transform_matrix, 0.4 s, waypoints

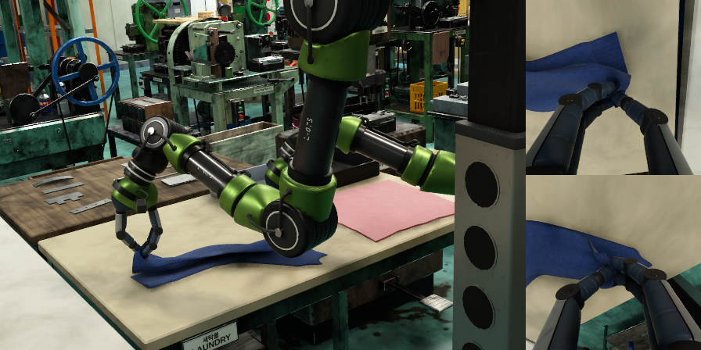R 396 175 61, 0 0 -100, -34 -94 0, 0, tips 0 -7 146, 12 5 147, -12 5 147. L 469 475 59, 0 0 -100, 15 99 0, 0, tips 0 5 146, 12 -6 147, -12 -5 147. Base. Camera -782 717 581, 88 -37 -29, -40 -91 -7
right matrix: 0.939 -0.345 0.002 0.396 -0.345 -0.939 0.004 0.175 0.000 -0.005 -1.000 0.061; gripper: 0.000; thumb: 0.000 -0.007 0.146; index: 0.012 0.005 0.147; middle: -0.012 0.005 0.147
left matrix: -0.988 0.154 0.002 0.469 0.154 0.988 0.003 0.475 -0.001 0.003 -1.000 0.059; gripper: 0.000; thumb: 0.000 0.005 0.146; index: 0.012 -0.006 0.147; middle: -0.012 -0.005 0.147
base: 0.000 0.000 0.000

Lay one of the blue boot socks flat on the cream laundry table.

right matrix: 0.936 -0.351 -0.004 0.366 -0.351 -0.936 0.005 0.163 -0.005 -0.003 -1.000 0.026; thumb: 0.000 0.020 0.129; index: 0.012 -0.016 0.136; middle: -0.012 -0.015 0.136
left matrix: -0.987 0.159 -0.002 0.445 0.159 0.987 0.001 0.464 0.002 0.001 -1.000 0.027; thumb: 0.000 -0.022 0.130; index: 0.012 0.015 0.137; middle: -0.012 0.016 0.136
